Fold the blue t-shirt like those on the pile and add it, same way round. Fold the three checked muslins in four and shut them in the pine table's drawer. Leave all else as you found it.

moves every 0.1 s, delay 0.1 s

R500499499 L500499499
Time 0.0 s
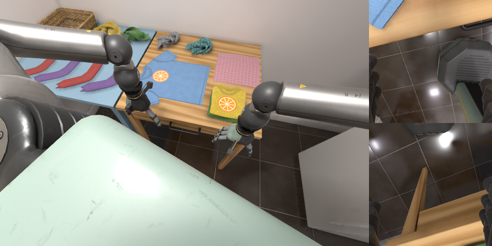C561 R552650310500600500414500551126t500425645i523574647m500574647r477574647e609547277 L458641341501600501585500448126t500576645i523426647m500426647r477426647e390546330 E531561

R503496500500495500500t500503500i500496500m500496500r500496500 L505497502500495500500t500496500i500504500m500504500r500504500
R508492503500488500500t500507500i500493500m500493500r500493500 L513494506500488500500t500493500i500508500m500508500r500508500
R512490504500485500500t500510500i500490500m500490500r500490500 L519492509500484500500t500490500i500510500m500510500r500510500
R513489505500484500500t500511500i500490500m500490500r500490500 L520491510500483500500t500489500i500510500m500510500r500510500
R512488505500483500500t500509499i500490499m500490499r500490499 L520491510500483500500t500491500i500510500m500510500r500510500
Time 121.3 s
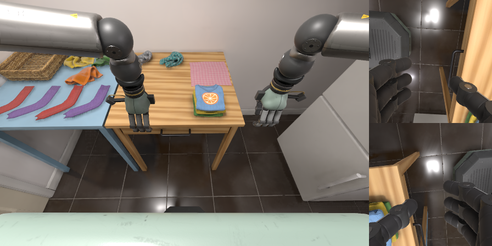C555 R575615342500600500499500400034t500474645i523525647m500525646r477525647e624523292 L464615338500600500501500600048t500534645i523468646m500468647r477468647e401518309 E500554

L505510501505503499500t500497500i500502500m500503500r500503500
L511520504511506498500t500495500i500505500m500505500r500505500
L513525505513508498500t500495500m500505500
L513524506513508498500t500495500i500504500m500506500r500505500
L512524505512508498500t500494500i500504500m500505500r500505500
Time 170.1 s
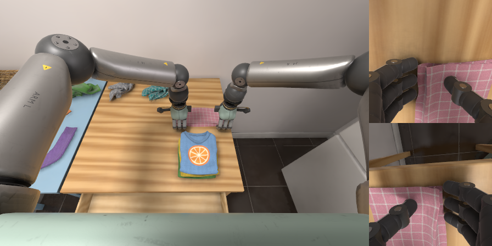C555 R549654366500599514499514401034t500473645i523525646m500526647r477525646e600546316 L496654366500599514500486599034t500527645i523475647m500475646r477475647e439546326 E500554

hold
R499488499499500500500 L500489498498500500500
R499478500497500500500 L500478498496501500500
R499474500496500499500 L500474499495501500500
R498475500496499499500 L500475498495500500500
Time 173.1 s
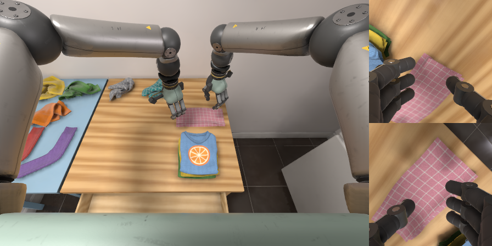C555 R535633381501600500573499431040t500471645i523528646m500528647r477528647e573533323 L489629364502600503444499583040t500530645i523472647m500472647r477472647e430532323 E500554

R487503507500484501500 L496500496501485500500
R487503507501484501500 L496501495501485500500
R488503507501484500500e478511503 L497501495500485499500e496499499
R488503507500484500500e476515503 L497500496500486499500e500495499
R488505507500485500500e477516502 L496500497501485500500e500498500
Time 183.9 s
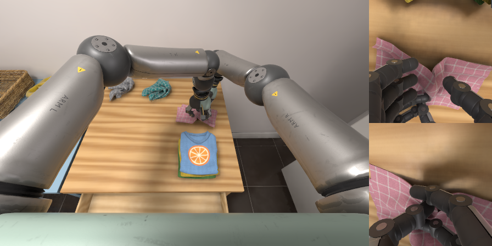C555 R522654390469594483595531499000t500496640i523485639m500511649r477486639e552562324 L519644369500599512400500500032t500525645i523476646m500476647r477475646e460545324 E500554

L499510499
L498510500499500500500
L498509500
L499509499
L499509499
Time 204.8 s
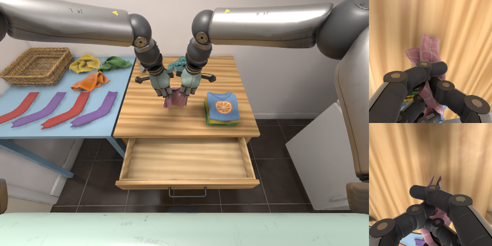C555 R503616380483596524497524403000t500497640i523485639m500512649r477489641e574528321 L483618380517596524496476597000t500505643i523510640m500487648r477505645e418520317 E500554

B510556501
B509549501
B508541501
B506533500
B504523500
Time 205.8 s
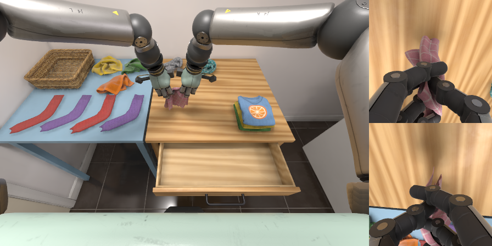C555 R504616380483596524497524403000t500497640i523485639m500512649r477489641e575528321 L483618380517596524496476597000t500505643i523510640m500487648r477505645e419520317 E500554

hold
hold
hold
hold
hold
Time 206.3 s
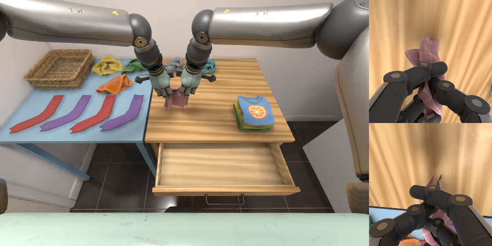C555 R503616380483596524497524403000t500497640i523485639m500512649r477489641e574528321 L483618380517596524496476597000t500505643i523510640m500487648r477505645e418520317 E500554

R501499499500500500500 L500499499500500500500
L500499499
R501501505502501500500 L499500505502499500500
R501503512503501500500 L499502513504499500500
R501505516504501500500 L499504517505499500500
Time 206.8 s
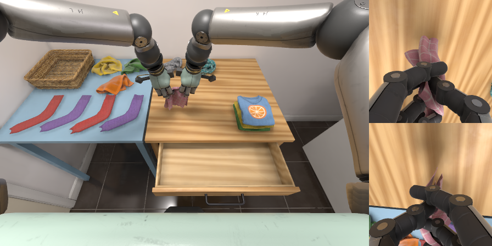C555 R503616382483595525497525403000t500497640i523485639m500512649r477489641e574528322 L483618381517595525496476597000t500504643i523510640m500487648r477506644e418520317 E500554

R502505518505502500500 L499504518505499500500
R502504518505502500500 L500504518505499500500
R502504517505501500500 L500503518505499500500
R501505517505501500500 L499503518505499500500
R501505518505502500500 L499503518505499500500
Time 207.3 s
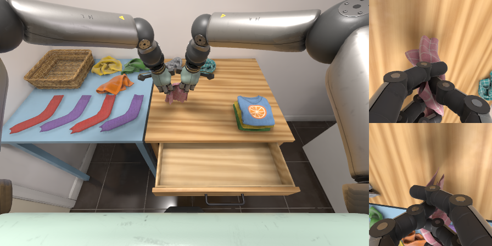C555 R503619391483593533495533406000t500497640i523485639m500512649r477489641e571531323 L483620391516593533495468594000t500505643i523510640m500487648r477506644e421524319 E500554

R502505518505502500500 L499504518505499500500
R502505518505501500500 L499505518505498500500
R502507516504501500500 L499506516505498500500
R502510515 L499509515
R502512515502501500500 L498511515502500499500
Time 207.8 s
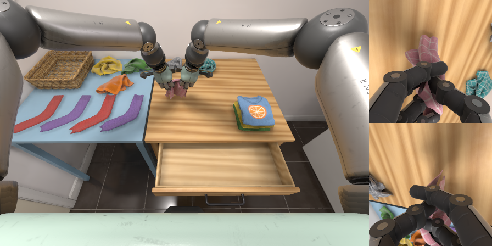C555 R503621400484590540493540409000t500497640i523485639m500512649r477489641e568535324 L483622401516590540493461592000t500505643i523510640m500487648r477506644e425528321 E500554

R502512515502501500500 L499511515502500499500
R502511512 L499511511502499500500
R502510506501501499500 L499510506502499500500
R502509497 L499508497
R502507487 L498505487e497500500
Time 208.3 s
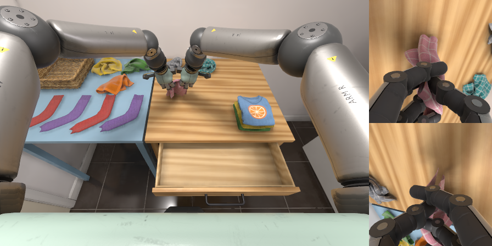C555 R503628408484589543493542410000t500497640i523485639m500512649r477489641e563540325 L483630408516589543493458590000t500504643i523510640m500487648r477506644e428534323 E500554

R502506481500500500500 L498505481500500500500
R503505480 L499505480499500500500
R503506481499500500500 L499505481
R502506482 L499506481e488509499
R502506481498501500500e505499499 L499506481499500500500e487511499
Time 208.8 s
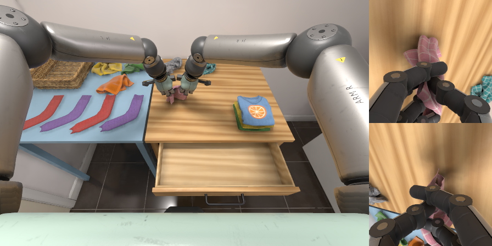C555 R503632400484589543493542410000t500497640i523485639m500512649r477489641e568541325 L483633400516589542493458591000t500505643i523510640m500487648r477505644e424533322 E500554

R502506481 L498506481
R502506481499500500500 L499505481
R502506480 L499505480499500500500
R502506481499500500500 L499506480
R502507481 L499506481
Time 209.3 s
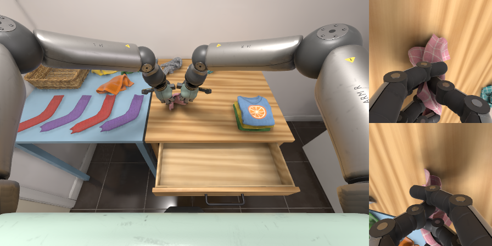C555 R503636390484590541493540409000t500497640i523485639m500512649r477489641e573541324 L483637390516590541494460591000t500505643i523510640m500487648r477506644e419535321 E500554

R502507481499501500500 L499506481499500500500
R502506481499501500500 L499506481
R502507480498500500500 L499507480499500499500
R502507481 L499506480
R502507481 L499506481499499500500e498500499
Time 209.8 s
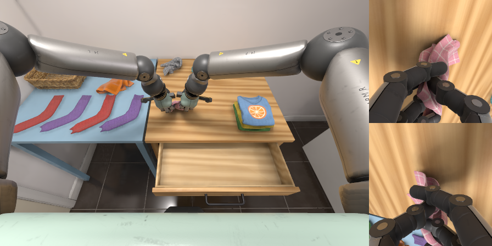C555 R503640380483591539493538408000t500497640i523485639m500512649r477489641e576542324 L483641380516591539494461592000t500505643i523510640m500487648r477506644e415537320 E500554

R502507481499500499500 L499506481
R503507481e500500500 L500506481499500500500
R502507481499501500500 L499507480
R501507481498501500500 L498507481499500500500
R502508480 L498507481498500500500
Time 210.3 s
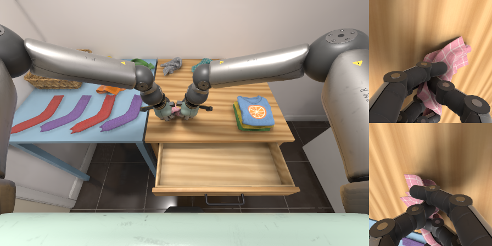C555 R503643371484591538494538408000t500497640i523485639m500512649r477489641e578542323 L483644371516591538494463593000t500505643i523510640m500487648r477506644e413537320 E500554

R502507481499500500500 L499507481
R502507482498500500500 L499507481499500500500
R502507481 L499507481499500500500
R502507481 L499507480499500500500
R502507481499500500500 L499506480
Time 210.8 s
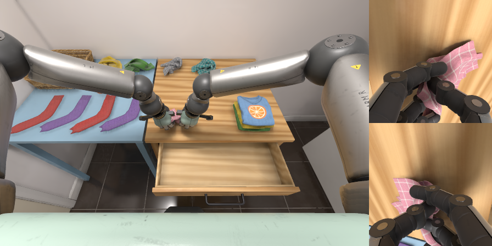C555 R503647360483592535494535406000t500497640i523485639m500512649r477489641e579545323 L483649360516592535494465594000t500505643i523510640m500487648r477506644e411539319 E500554

R501506480 L499505480
R502505480 L499505480
R502504481 L499504480e500501500
R501503486 L499503486
L499501493
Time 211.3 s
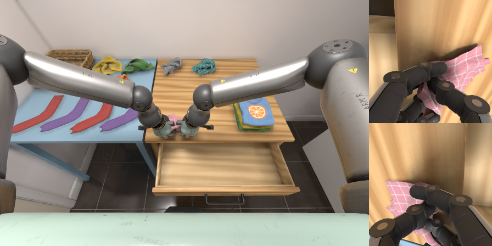C555 R503650350483592534494534406000t500497640i523485639m500512649r477489641e580547323 L483652350516592535495466594000t500505643i523510640m500487648r477505644e410541319 E500554

hold
hold
hold
R502500499
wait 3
R502500500498500499500t500514492i500503501m500478490r500500499 L499500500498500500500t500479487i500498501m500521491r500507495
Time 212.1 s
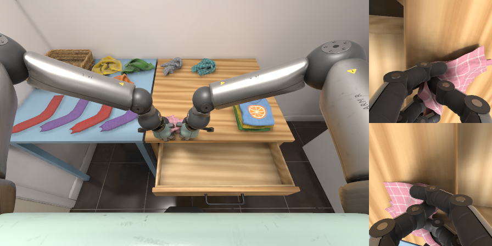C555 R503651348483592534494534406000t500497640i523485639m500512649r477489641e580547323 L483652348516592535495466594000t500505643i523510640m500487648r477505644e410541319 E500554

R502501501496500499500t500501498i500516505m500490494r500513503 L498501500496500500500t500494495i500486504m500509495r500494499
R501502501495500500500t500484504i500531507m500506497r500527506 L498501500495500500500t500513501i500475506m500494498r500478502
R501502500495500500500t500476505i500533506m500513497r500530505 L499501501495500500500t500522502i500471505m500488498r500473502
R501501501496500500500t500475505i500523503m500515498r500524503 L500501501495500499500t500525503i500478503m500487499r500475502
R500501500496500500500t500485502i500515501m500510500r500516501 L500501500495500499500t500516502i500485502m500491501r500485501
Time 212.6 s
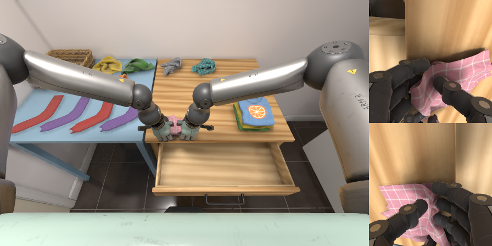C555 R503652349483595527495527404018t500483644i523514646m500519646r477514646e580548323 L482653349517595527495473596018t500516644i523486646m500481646r477485646e410541319 E500554

R500500499t500493501 Lt500507500m500497500r500494500
Rt500498500r500504500 Li500496500
hold
hold
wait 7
R500500500e496497501 L501499500
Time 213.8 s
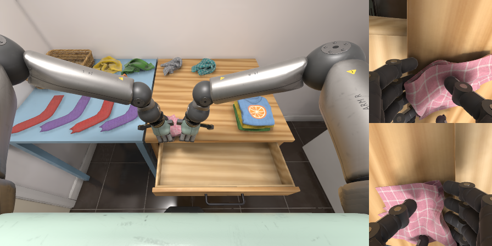C555 R503652349483596525495524403035t500473645i523525647m500525646r477525646e580548323 L482653349517596524495477597034t500527644i523475646m500475646r477475646e410541319 E500554

Re496496501
R500499500
L500500499
hold
L500499499
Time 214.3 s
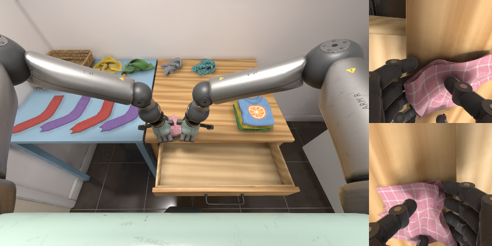C555 R503653349483596525495524403035t500473645i523525647m500525646r477525646e579547324 L482654349517596524495477597034t500527644i523475646m500475646r477475646e410541319 E500554

R501490499497499499500 L499489499498501501500
R502476498494498499500 L498476498495502502500
R504469498493498499500 L497470498493502502500
R507470498493498498500 L495470499493501502500
R513474500494499497500 L491473501494501503500
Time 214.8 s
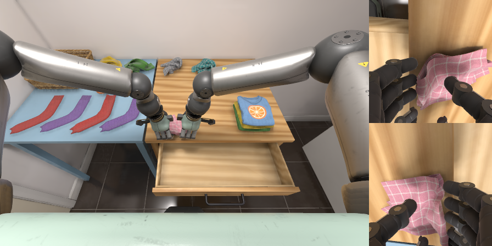C555 R504645349484597517497517402035t500473645i523525647m500525646r477525646e581542323 L481646348516597517498483599034t500527644i523475646m500475646r477475646e410536318 E500554

R520478502495500497500 L487477502495501503500
R524480503495500497500 L485479502496500503500e497483494
R525480502495499497500 L484479502496500503500
R526480503496499497500 L484479502495500503500
R525481503496500496500 L483480502495500504500
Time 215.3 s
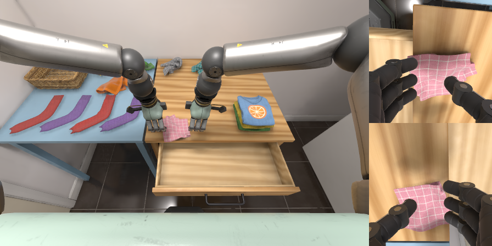C555 R515632350489599507499507400035t500473645i523525647m500525646r477525646e587533320 L474632350511599508499492600034t500527644i523475646m500475646r477475646e407526315 E500554

R524481502496500496500 L483480503496501504500
R524481502496499497500 L484480502496501503500
R517486501497500498500 L489485501497500502500
R507494500
hold
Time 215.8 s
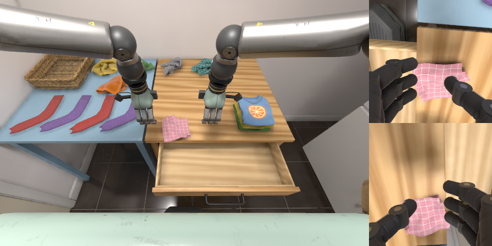C555 R527622351495600500500500400035t500473645i523525647m500525646r477525646e592527316 L465622351505600500500500600034t500527644i523475646m500475646r477475646e406520312 E500554

hold
hold
L500499499
B501500500
B506499500
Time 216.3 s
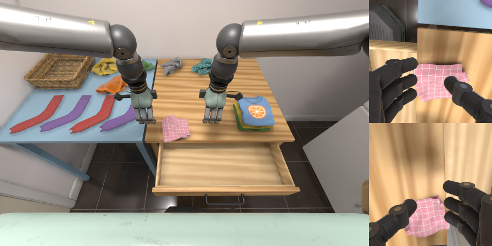C555 R528622351495600500500500400035t500473645i523525647m500525646r477525646e592527316 L465622351505600500500500600034t500527644i523475646m500475646r477475646e406520312 E500554

R500499499 B515496500
B524494500
B532492500
B539491500
B544489500
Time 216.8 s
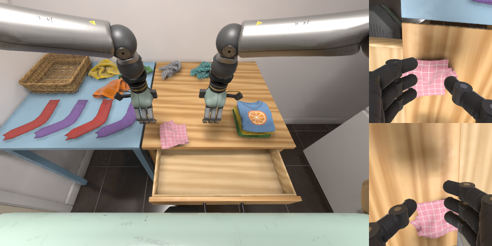C555 R528622352495600500500500400035t500473645i523525647m500525646r477525646e591527315 L465622352505600500500500600034t500527644i523475646m500475646r477475646e406520311 E500554

B547489500
B549488500
B548488500
B547489500
B544490500
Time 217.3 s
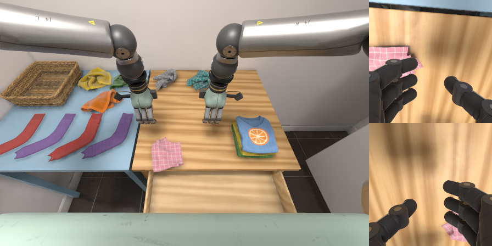C555 R528622351495600500500500400035t500473645i523525647m500525646r477525646e591527313 L465622351505600500500500600034t500527644i523475646m500475646r477475646e405520309 E500554

B538491500
B532492500
B524494500
B515496500
B506499500
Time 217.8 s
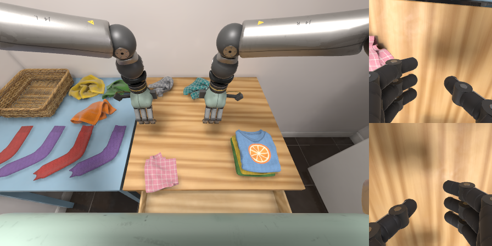C555 R528622351495600500500500400035t500473645i523525647m500525646r477525646e592527314 L465622350505600500500500600034t500527644i523475646m500475646r477475646e405519310 E500554

hold
hold
hold
hold
hold
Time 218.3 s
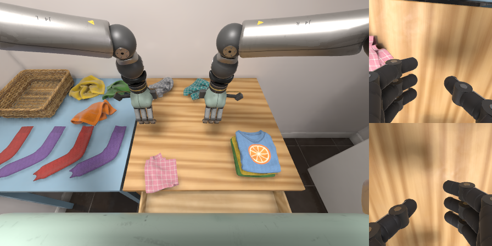C555 R528622351495600500500500400035t500473645i523525647m500525646r477525646e592527317 L465622351505600500500500600034t500527644i523475646m500475646r477475646e406520312 E500554

hold
hold
hold
R507494496 L503506487500502501500t500498500i500503500m500502500r500503500
R514490494500500499500 L506513477500504501500t500496500i500505500m500504500r500504500
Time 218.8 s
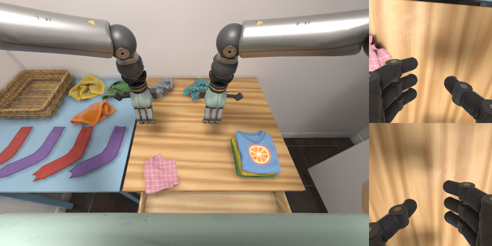C555 R528622351495600500500500400035t500473645i523525647m500525646r477525646e592527316 L465623351505600500501500600034t500527644i523475646m500475646r477475646e406520312 E500554

R517488493 L508515473500504501500r500504500
R517487493500500498500e508487492 L508514473501504501500t500496500m500503500r500503500
R517488493e505482491 L508515472500505501500t500496499i500502500
R516488493e508485490 L507515473500505501500t500500501i500501500
R516488493500500499500e510491491 L506515474500504501500t500499500
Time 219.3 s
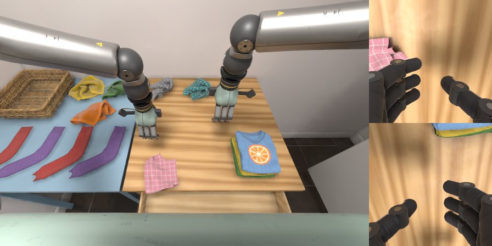C555 R537616348497600500500500400035t500473645i523525647m500525646r477525646e598521312 L469631336503600500509500600025t500522644i523480646m500479646r477480646e406523314 E500554

R516488493500500498500 L507515473500504502500t500493498i500504499m500503499r500504499
R516488493500500498500 L507515473500504502500t500499500i500501500m500499500r500500501
R515489494e507491491 L507513475500504501500t500496499i500502500m500502500r500502500
R509493496e503492494 L504508484500503500500t500503502i500498501m500499501r500498501
Lt500502501r500499500
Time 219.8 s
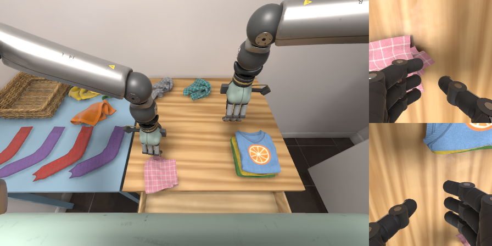C555 R545610345499600500500500400035t500473645i523525647m500525646r477525646e604516306 L473640323500600500517500599021t500519644i523482646m500481646r477481647e411527317 E500554

Li500498500
R499499499
hold
hold
hold
hold
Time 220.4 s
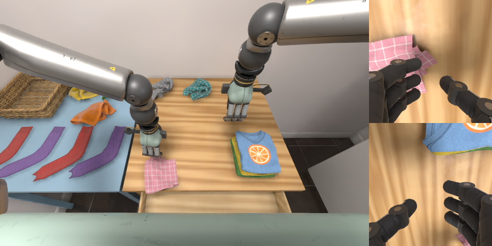C555 R546610345500600500500500400035t500473645i523525647m500525646r477525646e604515305 L473640323500600500517500599024t500521645i523480646m500480647r477480647e411528317 E500554

hold
R500499499 L500508499
L500516499
L500519500
L501519500e508511505
L501519500501500500500
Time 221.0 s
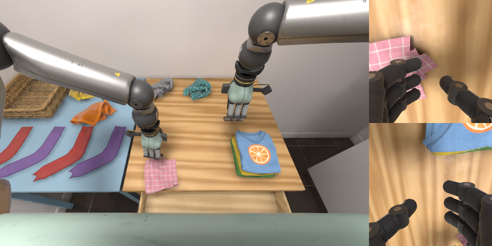C555 R546610345500600500500500400035t500473645i523525647m500525646r477525646e604515305 L473645323500600500517500599024t500521645i523480646m500480647r477480647e412532319 E500554

L501517499
L500510499
hold
hold
hold
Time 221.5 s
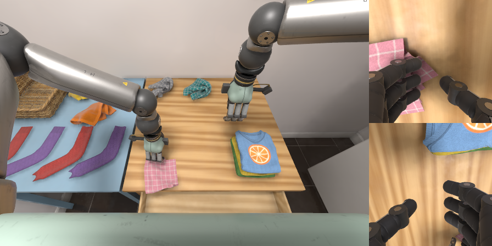C555 R546610345500600500500500400035t500473645i523525647m500525646r477525646e604515305 L474653323500600500517500599024t500521645i523480646m500480647r477480647e414536320 E500554

L500500499
L500501499
L500502499
L500502499
L499502499
L499502499
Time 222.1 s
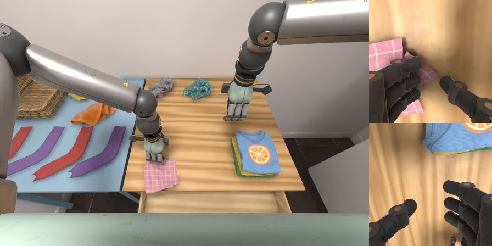C555 R546610345500600500500500400035t500473645i523525647m500525646r477525646e604515305 L474654323500600500517500599024t500521645i523480646m500480647r477480647e415537320 E500554

L500502499
L500502499
L500502499
L500502499
L500502499
